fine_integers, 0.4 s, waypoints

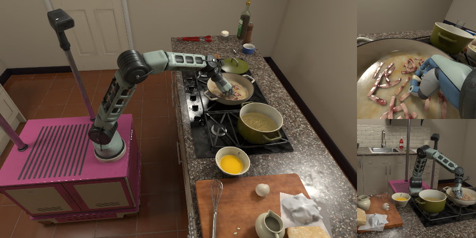R 983 24 43, 38 21 -90, 47 -88 0, 5, tips 15 26 90, 15 50 92, 5 36 58, -8 34 51, -18 34 46. Camera 613 -931 825, 6 70 -71, 100 -9 0
98311,2398,4312,-28704,-7219,-6550,476,1511,2592,9028,1503,5014,9180,540,3643,5752,-821,3446,5114,-1806,3398,4612

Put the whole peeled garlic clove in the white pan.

98313,2366,4320,-28737,-7113,-6574,380,1510,2538,9032,1503,5063,9179,535,3644,5792,-826,3403,5148,-1783,3406,4607
